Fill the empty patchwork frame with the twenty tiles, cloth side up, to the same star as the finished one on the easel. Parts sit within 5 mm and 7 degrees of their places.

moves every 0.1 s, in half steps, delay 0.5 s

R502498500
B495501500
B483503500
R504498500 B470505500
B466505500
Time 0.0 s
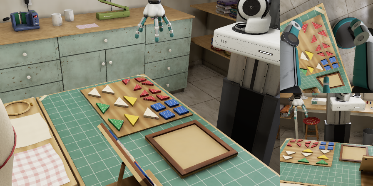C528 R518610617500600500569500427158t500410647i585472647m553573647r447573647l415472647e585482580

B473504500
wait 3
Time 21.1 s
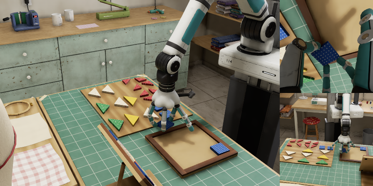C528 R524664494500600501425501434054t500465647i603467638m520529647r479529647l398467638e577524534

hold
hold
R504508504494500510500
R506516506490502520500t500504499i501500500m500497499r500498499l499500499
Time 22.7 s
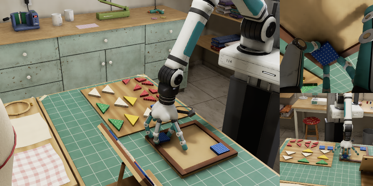C528 R521673489490599495412489453055t500464647i608465634m521529647r479529647l393465634e575529529

R500496502t500499500i498501502m500501500r500501500l501500501
R500494502m501501500r499501500l501500500
R502492502t500499500m501501500r499501500l502500500
R502480502t500499500m501501500r499501500l503501502
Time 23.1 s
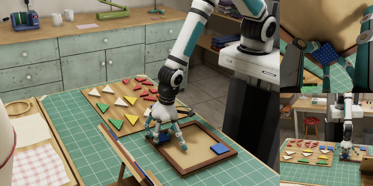C528 R521673489490599495412489453055t500464647i608465634m521529647r479529647l392465633e575529529

R500466508500502500500t500497500i502499498m502503500r498503500l495499496
R500452536498512498500t500496500i504499496m503504500r497504500l492498493
R501448570498526496500i505499496r498503500l490497492
R501460602498550494500i506498494l492497493
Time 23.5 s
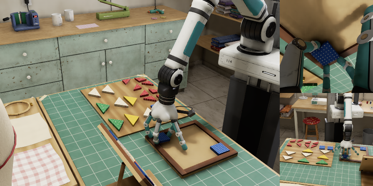C528 R521673489490599495412489453057t500463647i607465635m521529647r479530647l394466636e575528530

R501480618496570492500i506498494
R501494624496582492500i504499496l497499497
R501498626498586492500i502499498
R501500626500588492500
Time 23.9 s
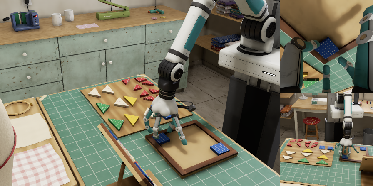C528 R521667491491599495411489456063t500460647i606465635m523532647r477532647l394466636e578524533

R501502624502588492500
R503510618502584492500i504499496
R501516604502578494500
R501520574502558496500
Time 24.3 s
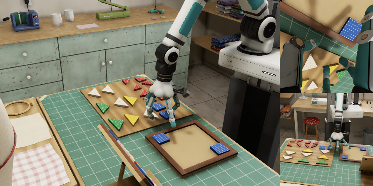C528 R521661518494600496401495510067t500459647i609465633m525534647r476534647l388463630e579516549

R502520544502538498500i502499498
R502512520502518498500
hold
Ri504499496
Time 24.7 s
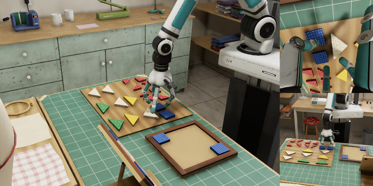C528 R522663544499600499426500567067t500459647i608465633m525534647r476534647l388464629e577516559

hold
R502502500i503499498
R502518500i505499496
R502532500500500502500i504499496
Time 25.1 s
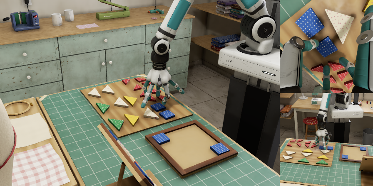C528 R522666552501600499445501583067t500459647i608465633m525534647r476534647l388464629e574517561

R502536500
R502528500
R502518502
R502510502
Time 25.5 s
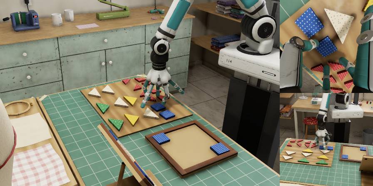C528 R522667552501600500445500583067t500459647i609464633m525534647r476534647l388464629e573518561

hold
R500500500
hold
hold
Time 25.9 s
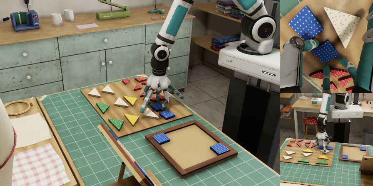C528 R522674552500600500445500583067t500459647i612464629m525534647r476534647l388464629e569522560

Rt500503500m498498500r501498500
Rt500506500m497495500r503495500
Rt500506500m497495500
Rt500506500m497495500r503495500
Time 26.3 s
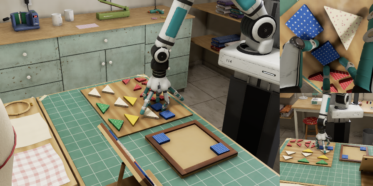C528 R522675552500600500445500583067t500459647i612464629m525534647r476534647l388464629e568522560

Rt500506500m496495500r504495500
Rt500503499m498498499r501498499
R502496502t500505497i497501503m498497498r502497498l503501503
R502480502i495501504l505502505
R506462496t500505498i494502505l506502505
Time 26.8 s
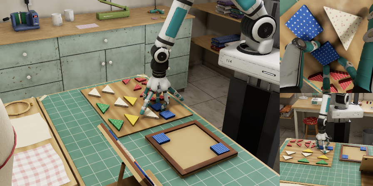C528 R522675552500600500445500583057t500464647i612464629m522530647r478530647l388464629e568522560

R524442472t500504499i494502505l503501503
R546434444500502500500
R567450413500504500500i495501504r501497499l502501502
R583478395500506498500m499497499l502500501
R587494387500506498500
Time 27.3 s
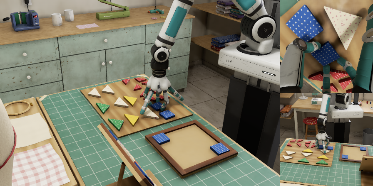C528 R522674552500600500445500583055t500465647i610464631m521529647r479529647l389464631e569521560

R585500389500506500500
R583514397498506500500
R573526409498506498500
R552532436498506498500
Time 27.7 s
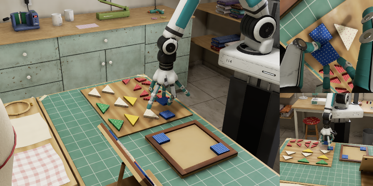C528 R532662538499600500446500584055t500465647i604466637m521529646r479529646l393466635e584512554

R530528464
R512518486
Rm500496499r500497499l495499496
hold
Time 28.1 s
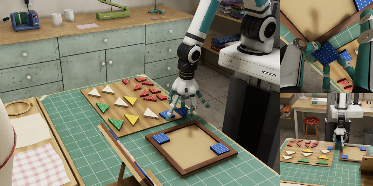C528 R550663515499600501450499587055t500465647i602467638m521529646r479529646l399467639e590512542

hold
hold
hold
hold
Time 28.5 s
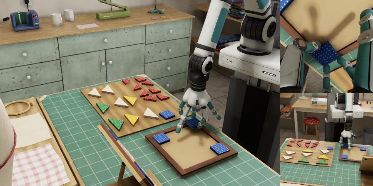C528 R556668507500600500452500588055t500465647i602467638m521529646r479529646l399467639e590514537

hold
R502510500510500506500m500498500r499497500l495498496
R502518498520500510500t500504499i501500499r499498500
R502520498516500508500i503500498l494498495
R500518502t500503499i504499497r500498500
R500510506m500498500l496499496
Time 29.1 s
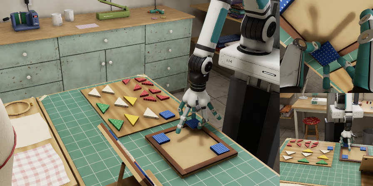C528 R556668507500600500452500588055t500465647i602467638m521529646r479529646l398467639e590514538

R500504508i503499498l496499496
R502500506i503499498
Rl495498496
Rt500503499i503499498
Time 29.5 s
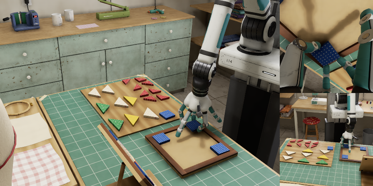C528 R556672507496599510452489587055t500465647i603467637m521529647r479529647l395466636e589517532

hold
Rr500499499l497499497
hold
Rt500502500m500499500r500499500
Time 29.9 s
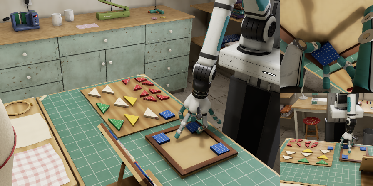C528 R556673508495599510452489587055t500465647i608465634m521529647r479529647l395466636e588518532

Rt500501500i501500499r500499500l499500499
R500498502t500499500i501500500m500501500r500500501
R500496502r499500500
R500492502t500499500m501501500r499501500
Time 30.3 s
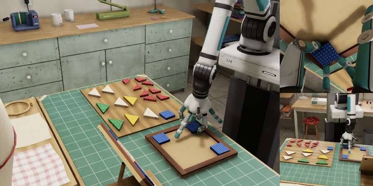C528 R556673508495599510452489587056t500465647i609465633m521529647r479529647l392465633e588518532

R500480504t500499500i500499500m501501500r499501500
R496466508t500497500i499500501m502503500r498503500
R476452528498500500500t500495500i502499498m503504500r497504500l495498496
R452448554496498498500t500496499i503499497l496499497
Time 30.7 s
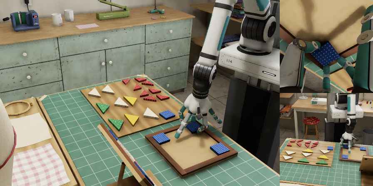C528 R556673508495599510452489587057t500464647i608465634m521530647r479530647l394466635e588518532

R431462577494494496500
R421484589492492496500i503499497l496499496
R421504589492492496500m500500499l496499496
R429516581492492496500
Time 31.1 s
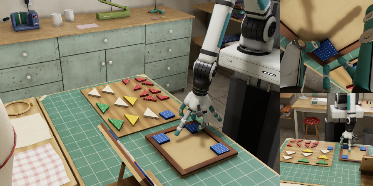C528 R556669508495599510452489587060t500462647i609464633m522531647r478531647l394466636e590516534

R448522558494492496500
R470520536
R488512516
hold
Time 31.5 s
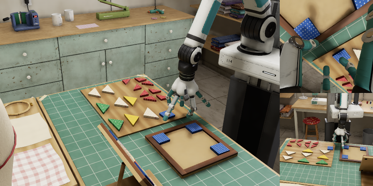C528 R540662525498600504449495586068t500458646i612463630m525534647r475534647l390465632e586512549

hold
hold
R502498500498498500500
hold
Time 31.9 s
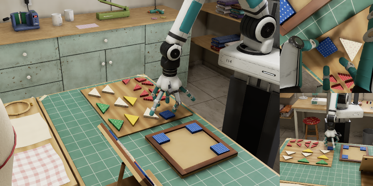C528 R530666535500600500445500584068t500458646i613463629m525534646r475534647l388464629e578516553

R502508502500500500500
R502526502
R502536500
R500532500
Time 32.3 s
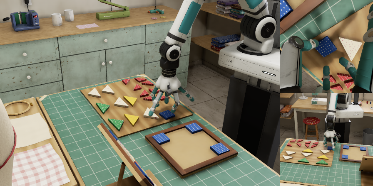C528 R530667535500600501445499584068t500458646i613463629m525534646r475534647l387464629e578516553

R500522502
R502514502
R502506502
R500502500
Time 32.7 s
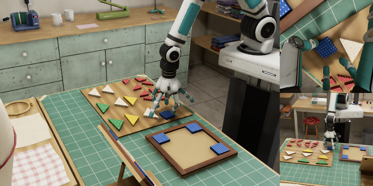C528 R531670535500600500444500583068t500458646i613463629m525534646r475534647l387464629e575518552

hold
hold
R502498502
hold
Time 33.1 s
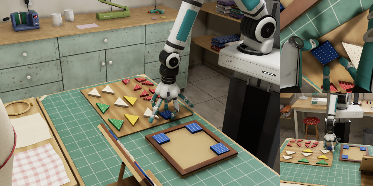C528 R531675535500600500444500583068t500458646i613463629m525534646r475534647l387464629e572521551

hold
R502498502
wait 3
Rt500503500m498498500r503496499
Rt500504500m497496500r504495499
Rt500504500r503496500
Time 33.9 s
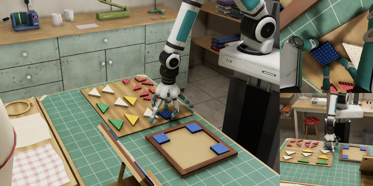C528 R531675535500600500445500583068t500458646i613463629m525534646r475534647l387464629e572521551

Rt500504500m498496500r503496500
Rt500504500m498496500r503496500
Rt500504500m498496500r503496500
Rt500499500m499499500r499500500
Rt500503499i498501502m499498499r501498499l502500502
R502490500i496502504l505501504
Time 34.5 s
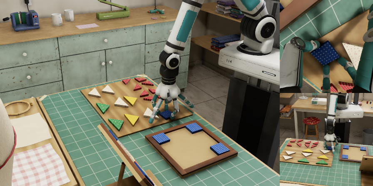C528 R531675535500600500445500583059t500462646i613463629m522531646r478530646l387464629e572521551

R502474500t500505499i495502505r502497499l506502505
R504452484500494500500i494502505l506502505
R508434454500484500500i494502504l505502504
R511440418500468500500i496501503l505501504
R513464388500450500500i496501503l504501503
R515486372500438500500
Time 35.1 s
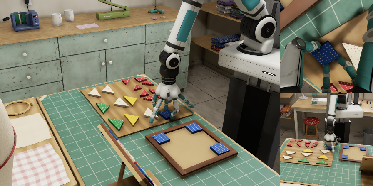C528 R531674535500600500444500583055t500464647i610464631m521528646r480528647l390464632e574519551

R515496368498430498500
R515498368498428498500
R517500368498428500500
R517500368498428500500
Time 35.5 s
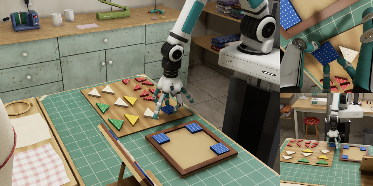C528 R532662523500600500431499572054t500464647i604466636m521529646r480528647l396466637e583515546

R517498370498428500500
R515506374498430500500
R513520384498432500500
R509530410498442498500
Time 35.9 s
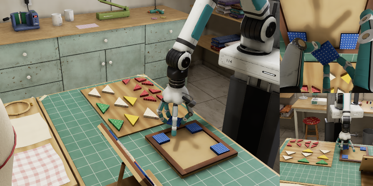C528 R535661494500600501404500529054t500464647i602467638m521529646r480528647l398467638e584520533

R506528446498460500500
R504520476498478500500
R502508494
hold
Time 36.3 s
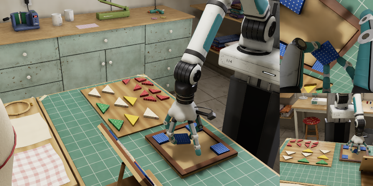C528 R538662469500600500402500483054t500464647i602467638m521529646r480528647l398467638e585526522

hold
hold
Rr500496499
hold
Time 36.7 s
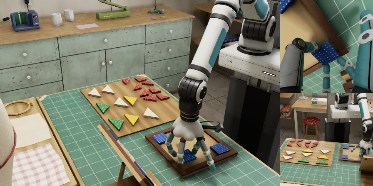C528 R540668455500600500412500452054t500464647i602467638m521529646r480528647l398467638e584535513

R498498504
hold
hold
hold
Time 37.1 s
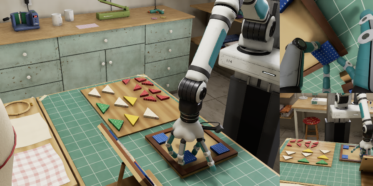C528 R540668455500600500412500452054t500464647i602467638m521529646r480528647l398467638e584535514

R502506504494498510500t500503499m500498500r501498500
R504516506490496520500i502499499l499500499
R506518506492498516500t500502499i503499498l498499498
R504516502i503499498m500499500l496499497
R498512500i505499496r500498499
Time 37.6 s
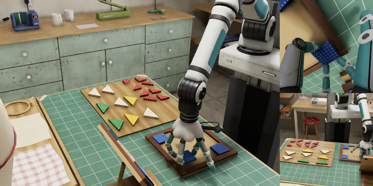C528 R540668455500600500412500452054t500464647i602467638m521529646r479528647l398467638e584535514

R498504498l497499498
R500500498i505498496l497499498
R500498500r500499500
Ri502499498
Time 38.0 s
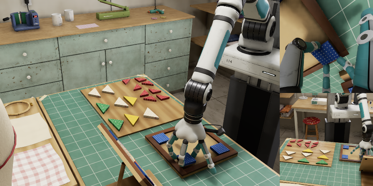C528 R540672455491599495413489451055t500464647i604466637m521529647r480528647l397466637e586534513

Rt500502500l499500499
hold
hold
Rt500501500i501500499r500499500
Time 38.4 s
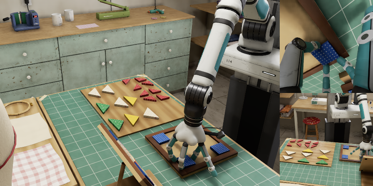C528 R540673454491599495413490451055t500464647i609465633m521529647r479528647l393465634e585535513

R500496502t500500499i501500500m500500501r500501500l500500501
R500494502t500499500m500501500
R500490502i501500499m501501500r499501500
R500482504t500499500i500499500r499501500
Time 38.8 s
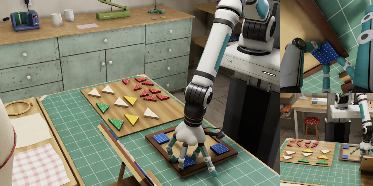C528 R540673454491599495413490451055t500464647i609465633m521529647r479529647l392465633e585535513

R500468506t500498500i501500500m502502500r498503500l499500499
R492452516502500494500t500495500i502499498m503504500r497504500l497499498
R484444526506500490500t500496500i503499498l497499497
R480462532506500488500i504499497l497499497
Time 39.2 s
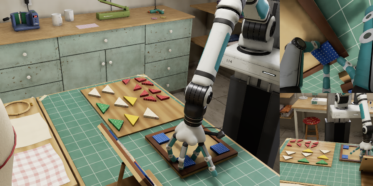C528 R540672454491599495413490451057t500463647i609465633m521530647r479529647l392465633e586534513

R482484530506500488500l498499497
R490498518504500492500
Ri501500499
hold
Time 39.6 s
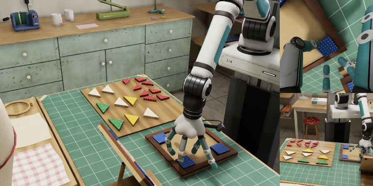C528 R539665456493600496413492451064t500459647i609465633m523532647r477532647l389464631e587531516

Ri502499498l496499496
hold
Rt500493502m504505502r496506502
Rt500479504m513518504r487518504
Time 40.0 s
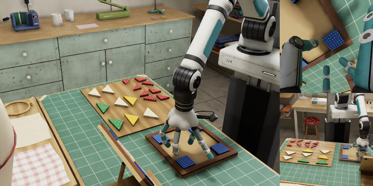C528 R536662461500600500413500451067t500458647i611464631m524534647r476534647l391465633e584530519

Rt500463502m522531501r477531501
Rt500461498m523531498r477531498
Rt500474496m517523496r483523496
Rt500487496
Rr497504498
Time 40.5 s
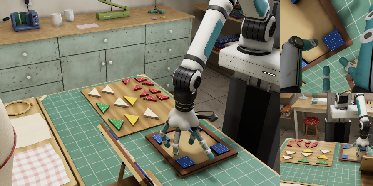C528 R536662461500600500413500451075t500454648i613463629m526537648r474537648l391465633e584530519

Rm501501499
hold
R498498506t500507500m499498499r501499499
R490498518t500511501m497496500r503496500
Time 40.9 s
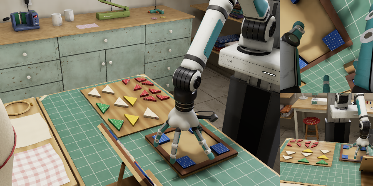C528 R536662461500600500413500451158t500412647i613463629m552572648r448572648l391465633e584530519

R480500536t500513500m495493500r505494500
R463502566t500510500m494492500r506492500
R449502590m494492500r506492500
R439502604t500504500m494492500r506491500
